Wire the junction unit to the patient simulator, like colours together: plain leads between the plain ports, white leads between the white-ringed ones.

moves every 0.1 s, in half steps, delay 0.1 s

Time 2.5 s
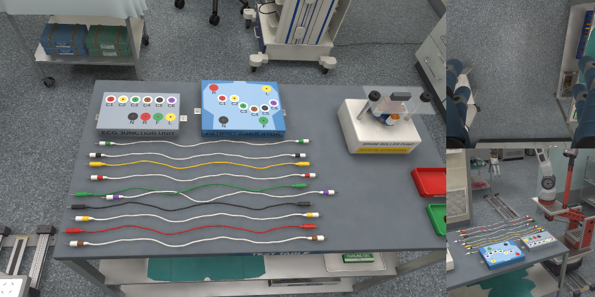C557 R461629189500600499496501600126t518426647i518574647m482574647r482426647e389535243

hold
B500504503
B500513510
B500527520
B500539529
B502549537
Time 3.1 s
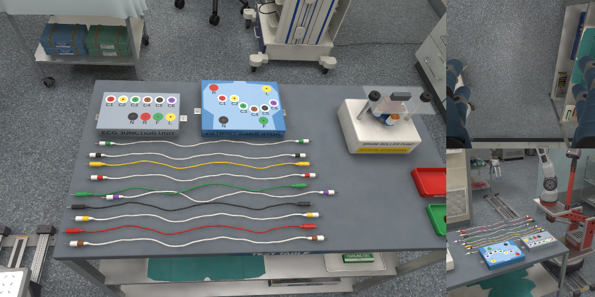C557 R464629204500600499492501600126t518426647i518574647m482574647r482426647e389535251

B504556542
B505561546
B507561547
B509558545
B510552541
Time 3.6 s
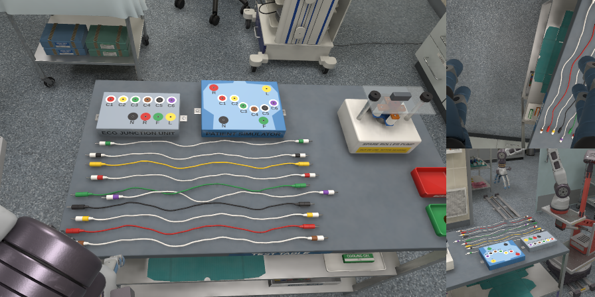C557 R471629266500600499475501597126t518426647i518574647m482574647r482426647e390535299

B510544536
B509534528
B507523519
B503511509
hold
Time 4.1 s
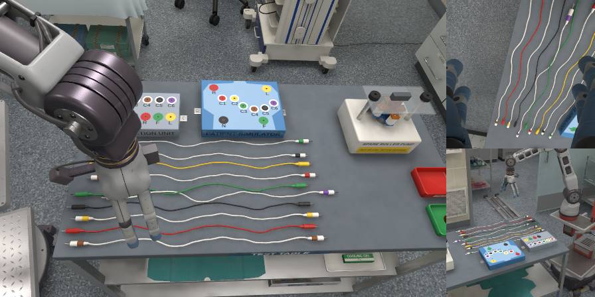C557 R473629307500600499465501594126t518426647i518574647m482574647r482426647e388535334

hold
hold
hold
hold
R492506516501498503500t500502500i500498500m500498500r500502500
R482510532502494505500t500506500i500494500m500494500r500506500
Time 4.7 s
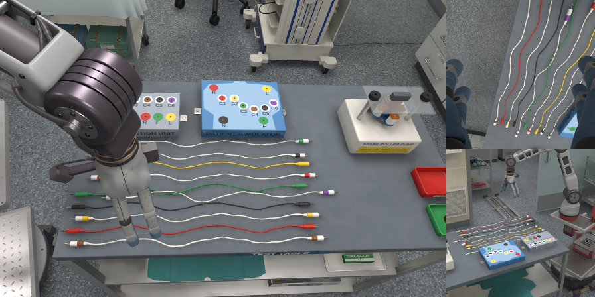C557 R473629306500600499465501594126t518426647i518574647m482574647r482426647e388535335

R478514543502494507500t500509500i500491500m500491500r500509500
R474518548505498508500t500510500i500490500m500490500r500510500
R476518549507506509500t500509500i500490500m500490500r500510500
R477514545508512512500t500507500i500490500m500490500r500510500
R478514543510514514500t500506500i500490500m500490500r500510500
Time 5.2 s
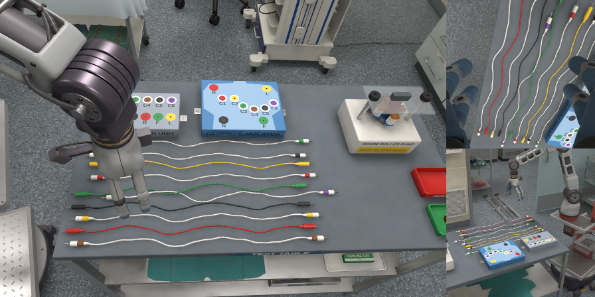C557 R467633318494600503464495593106t518439647i518561647m482561647r482439647e386534338

R478516541510514514500t500505500i500489500m500489500r500511500
R480516537508514514500t500506500i500489500m500489500r500511500
R482516538508516514500t500507500i500489500m500489500r500511500
R482516536508516514500t500508500i500489500m500489500r500511500
R482516536509514516500t500508500i500489500m500489500r500511500
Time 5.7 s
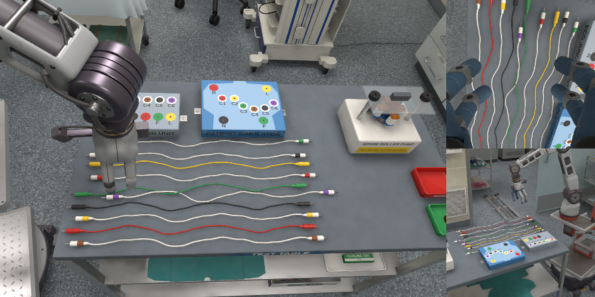C557 R461637329482598512479484596080t518449647i518545647m482545647r482455647e388535339

R482516536507512515500t500508500i500489500m500489500r500511500
R483516534507514515500t500509500i500489500m500489500r500512500
R483516534506514517500t500509500i500488500m500488500r500512500
R484518532506512517500t500510500i500488500m500488500r500512500
R484518532505512517500t500510500i500488500m500488500r500512500
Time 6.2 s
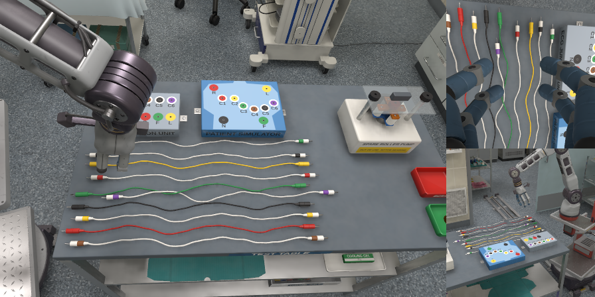C557 R455642339470593522495476597050t518462647i518528647m482528647r482472647e393537340

R486518533505512517500t500510499i500494499m500494499r500506499
R486520531504512518500t500511499i500494499m500494499r500506499
R487518529504512518500t500511500
R487518529504510518500t500505500i500499500m500499500r500501500
R487520529504510518500t500508497i500484494m500484494r500516494
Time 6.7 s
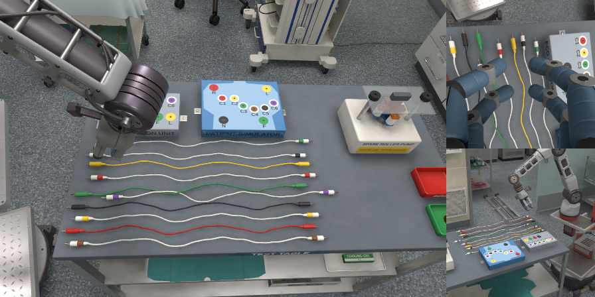C557 R451647348458586529510473596021t518479646i518516646m482516646r482484646e399540340

R488520527503510520500t500501500i500499500m500499500r500501500
R488522526501510520500t500503501
R488522526501510520500t500512496i500486494m500486494r500514494
R488522526502510518500t500500501i500503501m500503501r500497501
R491522524501510520500t500500501i500501501m500501501r500499501
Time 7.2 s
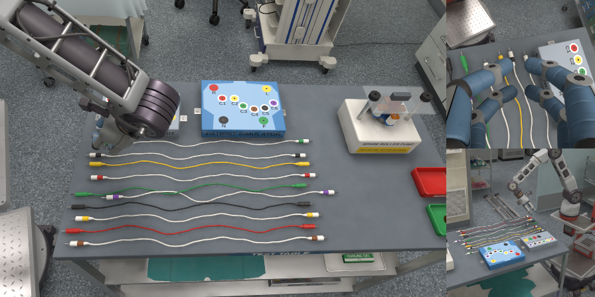C557 R447652356446577535524474594006t518487645i518510645m482510645r482491645e408544341

R492522523501510520500t500495502i500510504m500508503r500492503
R492524521499508519500i500505502
R490522520499508519500
R492524521501508520500
R493526519501510520500
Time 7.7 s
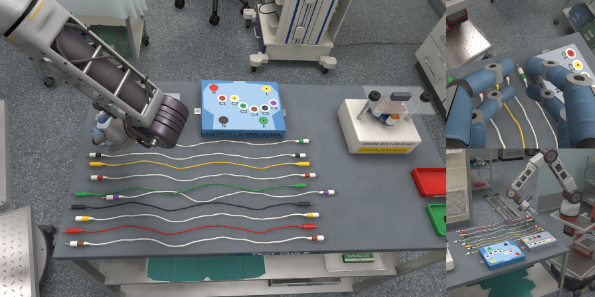C557 R444658362436566540536480591013t518485646i518514647m482514646r482486646e417551342

R493526519499510521500
R492526516499508521500
R494528517499508519500
R494530515499508519500
R494536515499506521500
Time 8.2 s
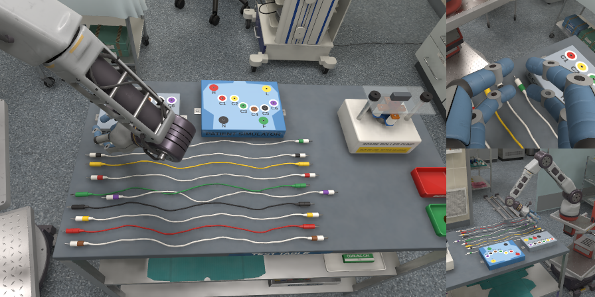C557 R442665367428553545547489588013t518485646i518514647m482514647r482486647e426559343

R494542517499504521500
R492550516497500518500
R493556514499498515500
R495548509500498511500
R496534505502498507500
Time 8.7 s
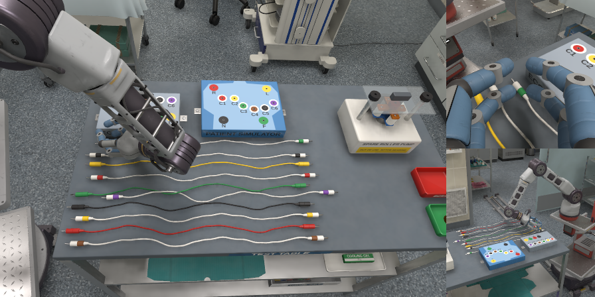C557 R440677371421540546550499587013t518485646i518514647m482514647r482486647e438572344

R499518502
hold
hold
hold
hold
hold
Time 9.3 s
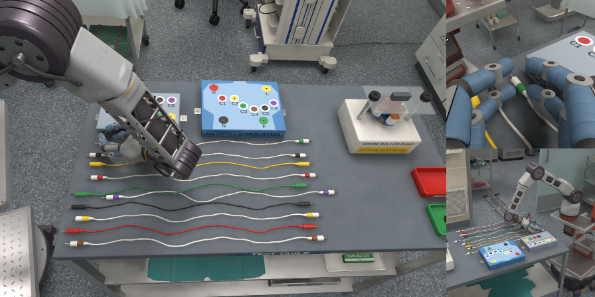C557 R439682372419538546549500587013t518485646i518514647m482514647r482486647e441577345

R501500498
hold
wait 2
R497502501
R497506503
R496508505
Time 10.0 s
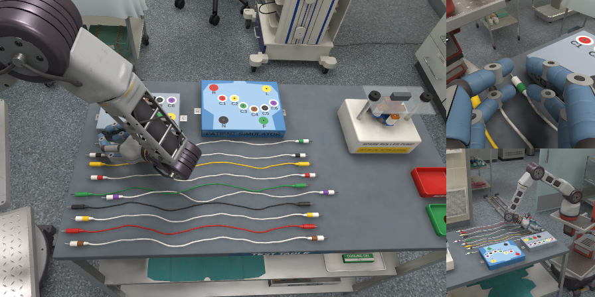C557 R439682372419538546549500587013t518485646i518514647m482514647r482486647e441577345

R496508505
R494508504497500501500
R493508506
R496508505
R499510502
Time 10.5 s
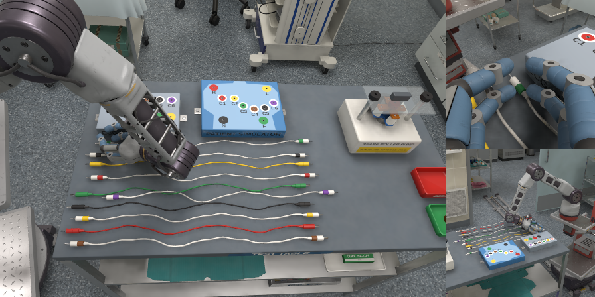C557 R437685373419538545549501587013t518485646i518514647m482514647r482486647e442578346

R500512500
R500512500
R500510500
R500510500
R500510500
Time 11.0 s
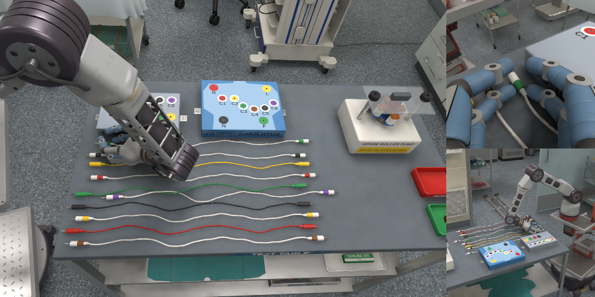C557 R437687374419538545549501587013t518485646i518514647m482515647r482486647e443580346

R500500500
hold
hold
hold
hold
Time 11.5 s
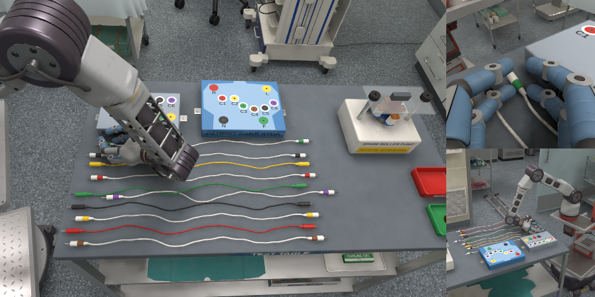C557 R437688374419538545549501587013t518485646i518514647m482515646r482486647e443581346

hold
Ri500499500
R501500498t500503500i500496500m500496500r500504500
R501502498t500504500i500495500m500495500r500505500
Rt500504500i500495500m500495500r500505500
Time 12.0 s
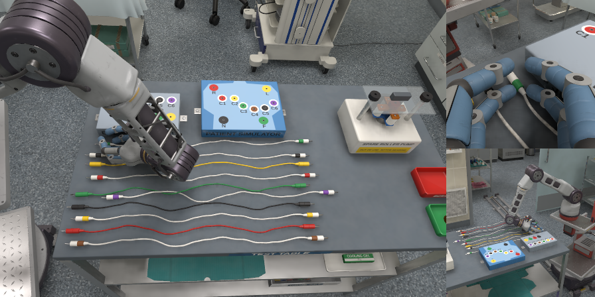C557 R438688373419538545549501587009t518487646i518512647m482514647r482487647e443581346

Rt500504501i500495500m500499500r500501500
Rt500504501i500495500r500499500
Rt500505500i500495500
Rt500506500i500494500
Rt500506499i500494499
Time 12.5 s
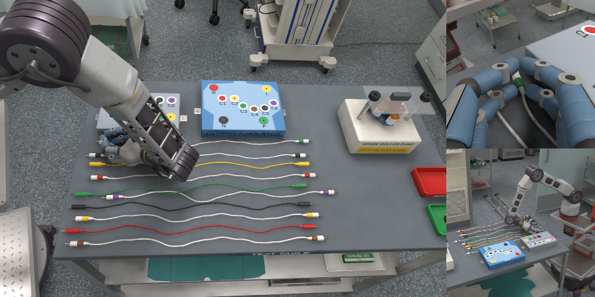C557 R438688373419538545549501587000t518493647i518506647m482513647r482488647e443581346

Rt500507499i500494499
Rt500506497i500491496m500492498r500507498
Rt500510495i500485493m500487495r500512495
Rt500512494i500481491m500483494r500515494
Rt500512494i500482491m500486494
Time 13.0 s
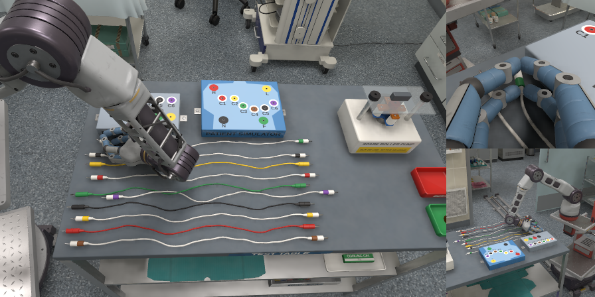C557 R438688373419538545549501587000t518495648i518506648m482510646r482492646e443581346

Ri500482491
hold
hold
hold
hold
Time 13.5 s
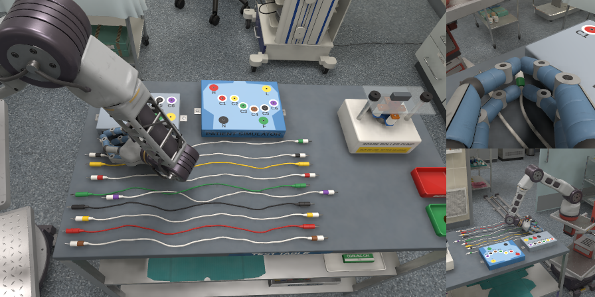C557 R438688373419538545549501587000t518495647i518506648m482509646r482492646e443581346

hold
hold
hold
hold
R502482501500498496500
R507464505499498491500
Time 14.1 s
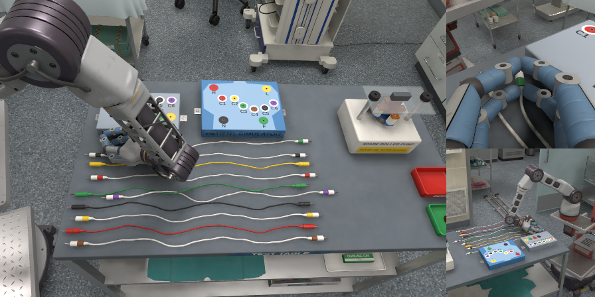C557 R438688373419538545549501587000t518495647i518506648m482509646r482492646e443581346

R509450510490494486500
R511448517479490482500
R506456519473488481500
R505470517470488483500
R503478516468490484500
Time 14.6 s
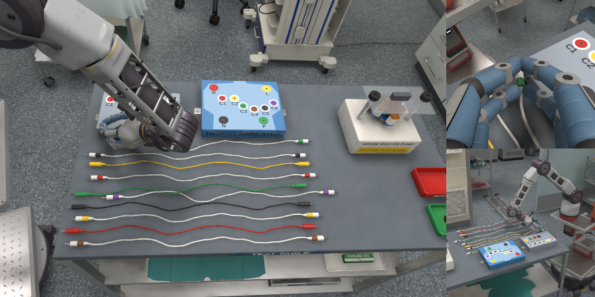C557 R440676376423554534543506590000t518495647i518506648m482509646r482492646e433566352

R502482518468490484500
R500484517468492482500
R500484517469494480500
R500486517470494478500
R501488520470494478500
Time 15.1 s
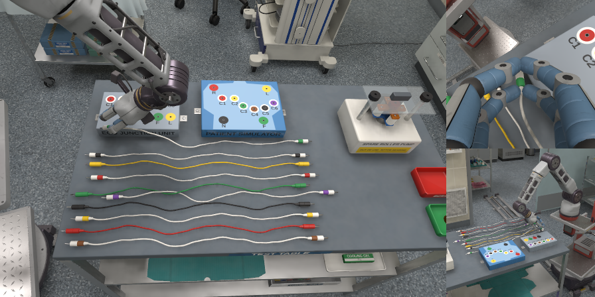C557 R441672380432573509539526589000t518495647i518506648m482509646r482492646e421555362

R499486519472496477500
R499486519474496473500
R499486519474496471500
R499488521476498472500
R501490522479500471500
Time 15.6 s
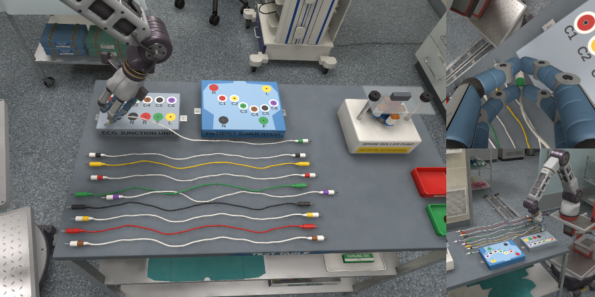C557 R441669384450585487542537583000t518495647i518506648m482509646r482492646e408548369

R501490522480500467500
R501490522483500466500
R500488523487502465500
R502490524490502464500
R500490523492502465500
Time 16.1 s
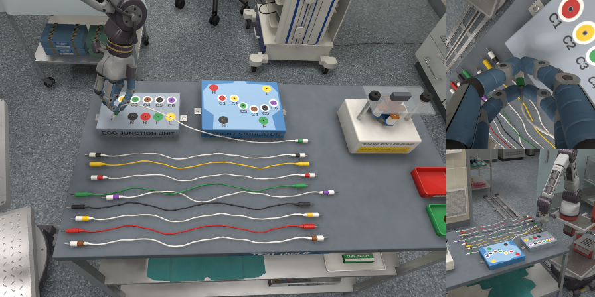C557 R442666390480593470556536575000t518495647i518506648m482509646r482492646e396542374

R501490526496504464500
R502490529499504461500
R504490529503504463500
R505490534509504465500
R509488550512502468500
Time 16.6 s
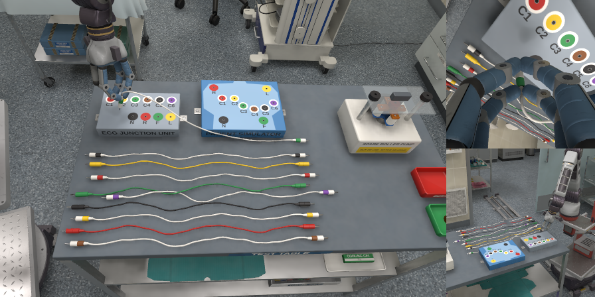C557 R444663398512594468567516572000t518495647i518506648m482509646r482492646e384537375

R512490566512498474500
R511510555
R507526533500496500500
R503520514
R501506503
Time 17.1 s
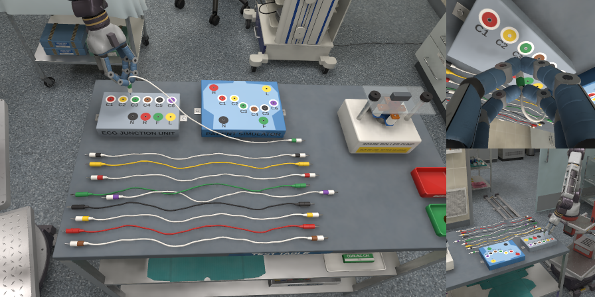C557 R446664411528593475568500573000t518495647i518506648m482509646r482492646e383538379

hold
hold
R500500500
hold
hold
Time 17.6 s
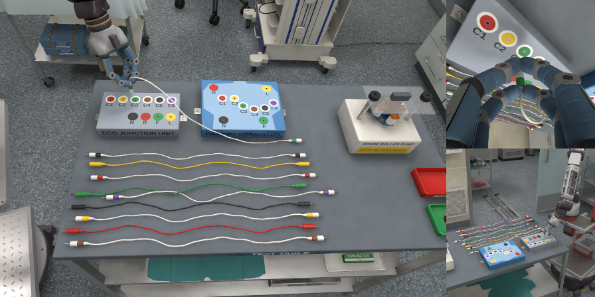C557 R447665412528593475567500574000t518495647i518506648m482509646r482492646e383539380

hold
hold
R500502500
R501506503501500498500
R500508504501500496500
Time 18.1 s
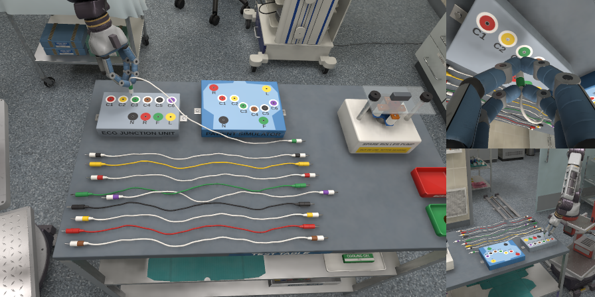C557 R447665412528593475567500574000t518495647i518506648m482509646r482492646e383539380

R500510506
R500510504501500498500
R502510505501500496500
R500510504
R500510504
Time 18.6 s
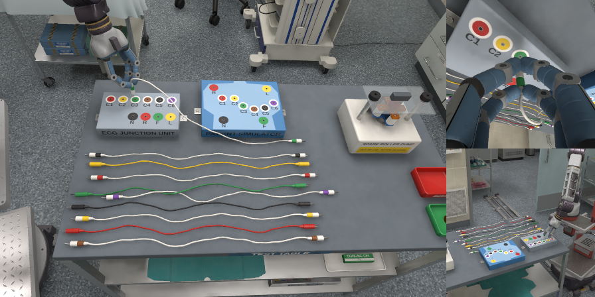C557 R447668413530592476568497574000t518495647i518506648m482509646r482492646e384540382

R501510503
R500510500
R500512500
R500512500
R500512500
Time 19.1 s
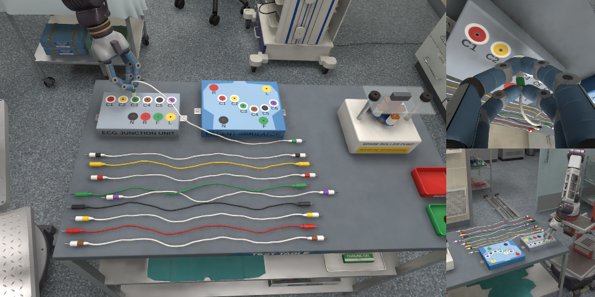C557 R447671414531592476567497574000t518495647i518506648m482509646r482492646e386541384

R500510500
R500510500
R500512500
R500514500
R500516500
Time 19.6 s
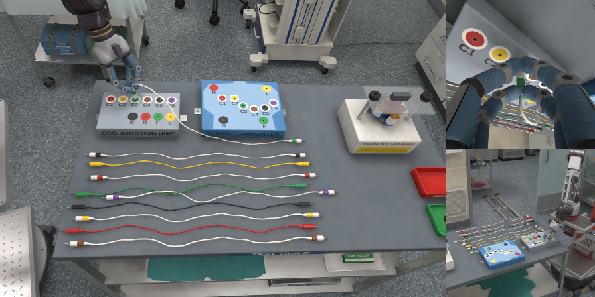C557 R447673414531592476568497574000t518495647i518506648m482509646r482492646e387542385

R501516498
R499516497
R501520498502500501500
R500522500
R501524498m500488495
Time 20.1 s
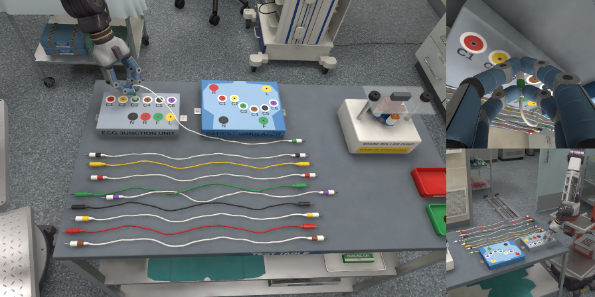C557 R447675414532592476567496574000t518495647i518506648m482509646r482492645e388543386

R503522499t500508496i500487494m500492497r500507498
hold
Rm500492498
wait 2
R502500501500500500500
hold
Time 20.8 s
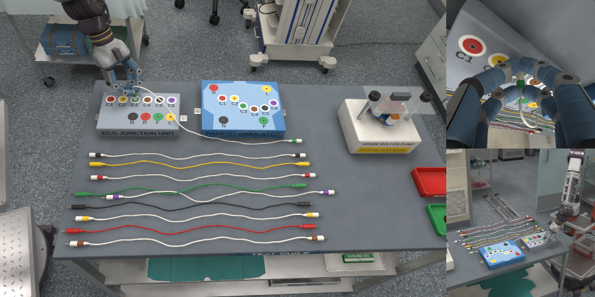C557 R447676414532592476568496574000t518494647i518506648m482509645r482492645e388543387

hold
hold
Rr500508497
R500500500500500500500
hold
Rt500509496r500509497
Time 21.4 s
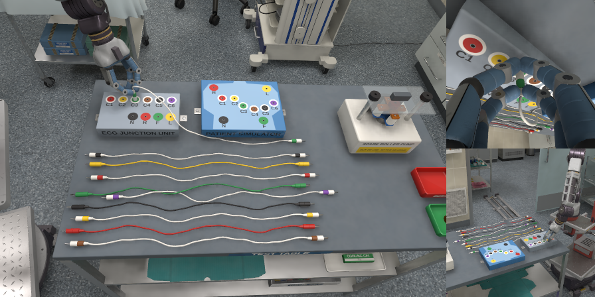C557 R447676414532591475568496574000t518494647i518506648m482509646r482491646e388543387

Rr500508497
R500500500
hold
Rr500508497
Rt500510496i500485493m500490496r500510497
Rt500510495i500484492m500489495r500511496
Rt500507496i500488494m500492496r500508497
Rt500499498i500499497m500499499r500500499
Rt500491499i500509498m500506500r500493500
Rt500490499i500512499m500508500r500491500
Rt500492500m500508500r500491500
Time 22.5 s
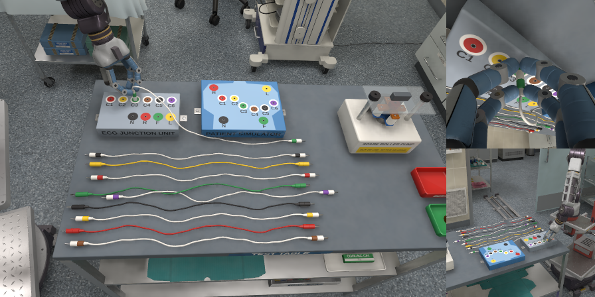C557 R447676414532591475568496574004t518489646i518509646m482512646r482489646e388543387

Rm500504501r500496501
hold
hold
R494486504504496500500
R484466509510492497500
R476448508503486499500
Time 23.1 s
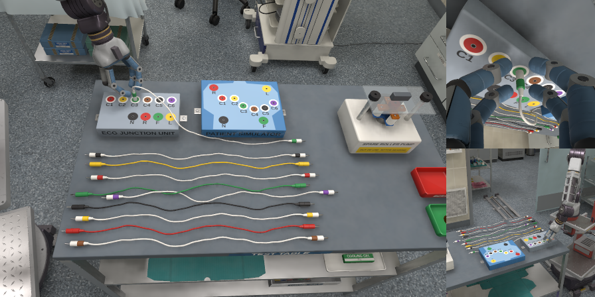C557 R446675414532592477567495574018t518483646i518517646m482517647r482483647e387542386

R472438500490476503500
R476438491484472509500
R479446477479474516500
R485462467476478519500
R489472455476480523500
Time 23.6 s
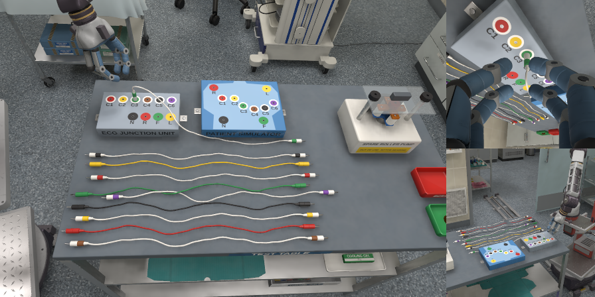C557 R440659413532592476550505586018t518483646i518517646m482517647r482483647e376535376

R493484450477484528500
R495488451479486528500
R497494452483488530500
R497496452484488532500
R498500452485490535500
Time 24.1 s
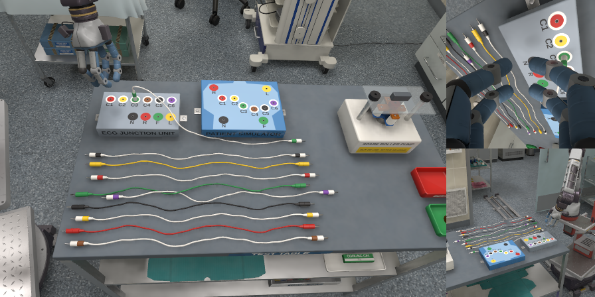C557 R437654399515591461531533589018t518483646i518517646m482517647r482483647e378535373

R500500455489492536500
R501502456493494536500
R503502456495494537500
R503504458497494537500
R502506460499496536500
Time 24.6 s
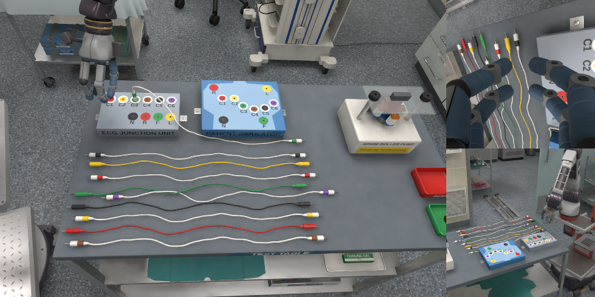C557 R437654386488587453510548587018t518483646i518517646m482517647r482483647e387538373

R504510461501498537500
R505512463505498538500
R504516467508498537500
R502518471508498537500
R503522475510500536500
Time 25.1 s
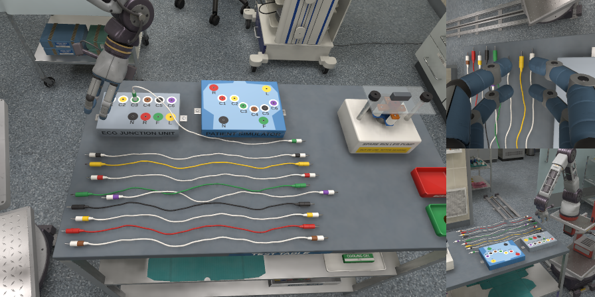C557 R437657376459579455490546588018t518483646i518517646m482517647r482483647e400544372

R503524475513500535500
R504524478513500535500
R503526482515500535500
R504528484517500534500
R504528484518502532500
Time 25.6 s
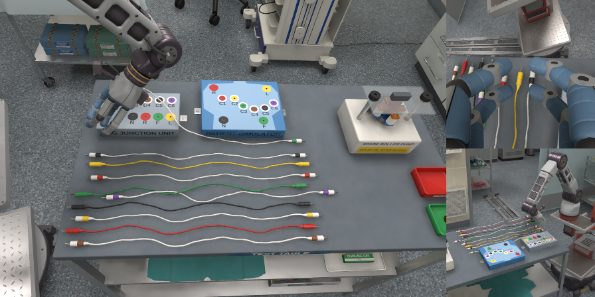C557 R437663370434566463477529593018t518483646i518517646m482517647r482483647e416554371

R502532484519502530500
R501534485520502531500
R500548487518504532500
R499566487514504531500
R497568490506504524500
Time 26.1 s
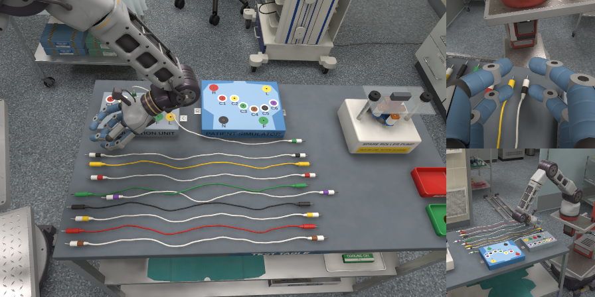C557 R437673366416548474474505596018t518483646i518517646m482517647r482483647e432569368

R496558494501502515500
R497536497499500508500
R498514499
hold
R500500500
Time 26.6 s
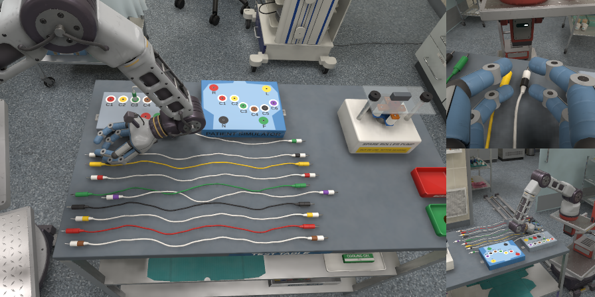C557 R436685365410536477475499597018t518483646i518517646m482517647r482483647e442583368

hold
hold
hold
R499500502
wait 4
R496500499
R490500498499498497500
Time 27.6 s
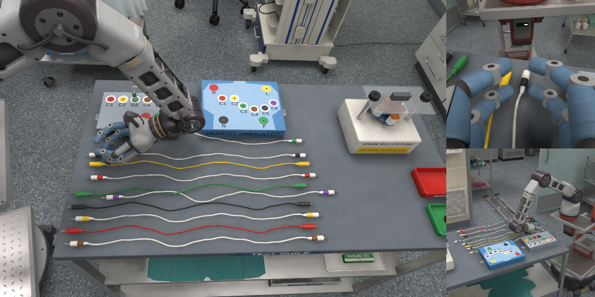C557 R436685365410537477475499597018t518483646i518517646m482517647r482483647e442582368

R488500498
R488498498499498497500
R492502499
R497506501
R500510500
